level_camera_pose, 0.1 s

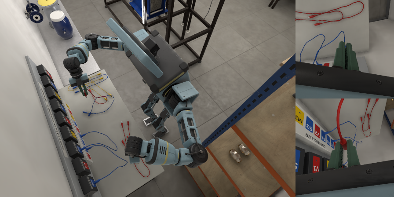R -418 1006 577, 22 81 -54, 92 1 39, 11. L -81 988 182, -7 100 0, 10 1 -99, 3. Base. Camera 2128, -1 88 47, 100 1 0
R396751394522581446592501539011 L480747296493600500510501401003 B500500500

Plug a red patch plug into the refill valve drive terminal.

R395735394516578439596501527000 L480747296493600500510501401006
